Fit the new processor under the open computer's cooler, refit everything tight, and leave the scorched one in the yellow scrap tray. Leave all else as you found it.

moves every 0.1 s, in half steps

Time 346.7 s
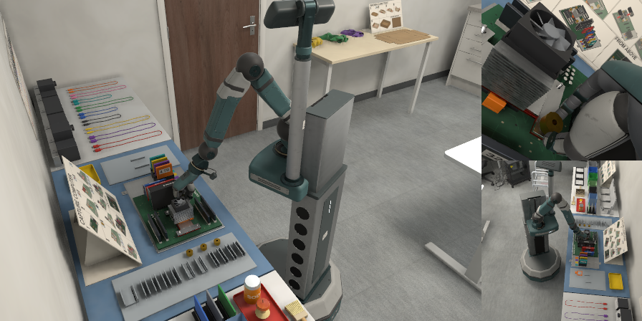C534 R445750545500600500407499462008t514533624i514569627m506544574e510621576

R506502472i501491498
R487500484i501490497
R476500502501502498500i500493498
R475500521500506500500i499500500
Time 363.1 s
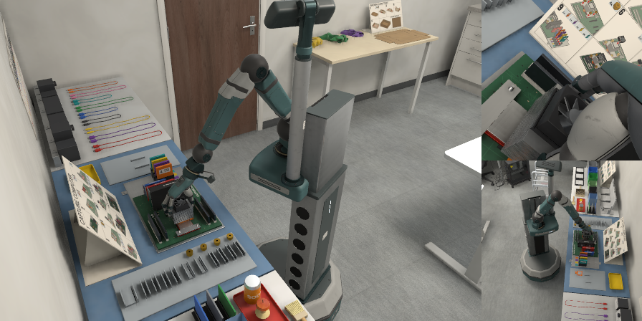C534 R444742526500600500413501450075t515504625i523595627m506592625e514620571

R500460500
R501448496
R501436475498496499500
R504436450500492500500
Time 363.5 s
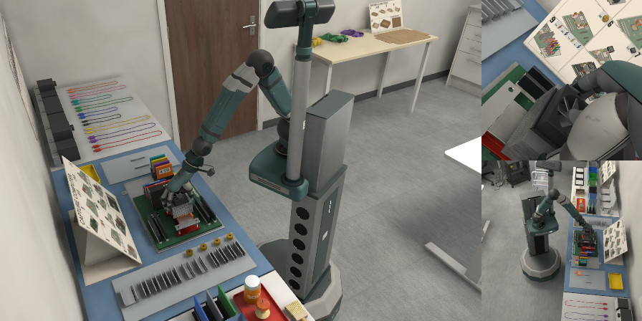C534 R444734525500600500413500450075t515504625i523595627m506592625e520616573

R506458421500484500500
R510484399500480500500
R512500389500480500500
R512500387497482501500
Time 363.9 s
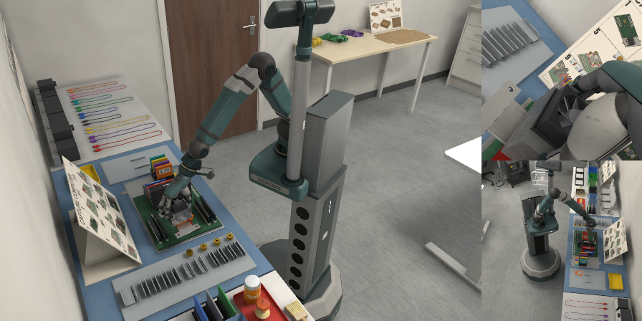C534 R445728506500600501421501439075t515504625i523595627m506592625e520618567

R512500387497482501500
R513500385498482499500
R513502385500484500500
R512502387498484499500
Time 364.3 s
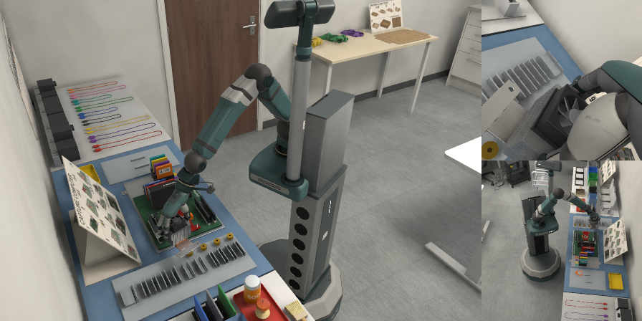C534 R447728483501600501429501430075t515504625i523595627m506592625e516625557

R514504390497484501500i500491502
R513510398497486501500
R510526429
R505540463497496501500
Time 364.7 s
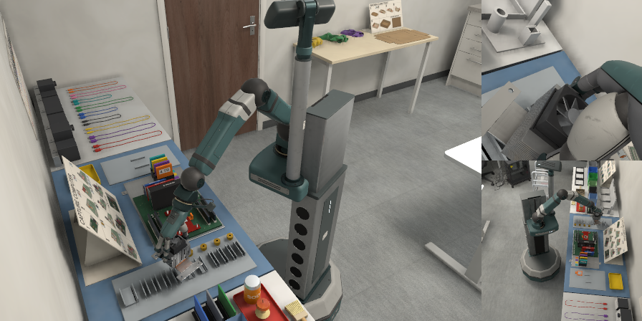C534 R449731463500600500436501424077t515504625i524598627m506592625e513633546

R504530491
R503510499
R502498501500500500500
hold
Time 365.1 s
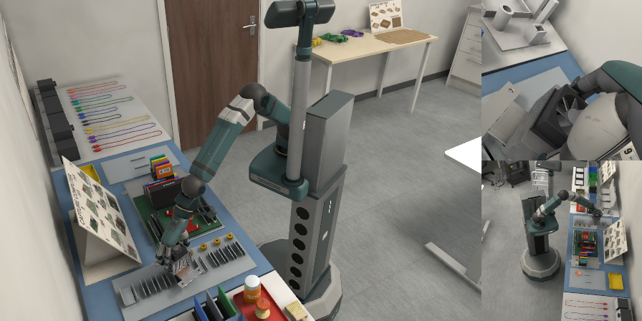C534 R449735462500600500436500423077t515503625i524598627m506592625e512635544

hold
R502516501
R504532501
R504536501
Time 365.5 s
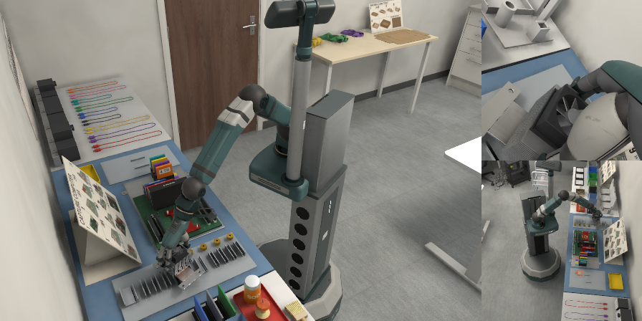C534 R450739462500600500436500423077t515503625i524598627m506592625e512637543

R502524501
R502510501
R502502501
hold
hold
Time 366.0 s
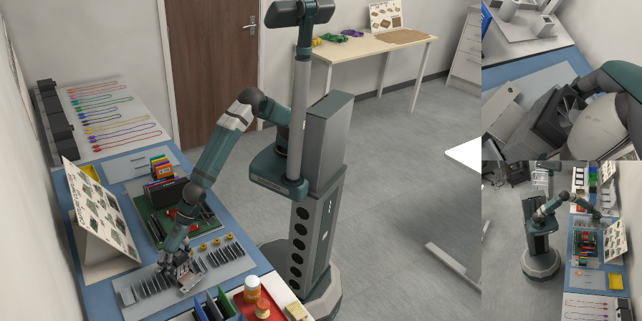C534 R450742462500600500436500423077t515503625i524598627m506592625e511638542

R501500503t501518500i499494502m500491500
Rt501500500i501500500m500499500
R500500500t500498500i500502500m500502500
Rt500497500m500504500
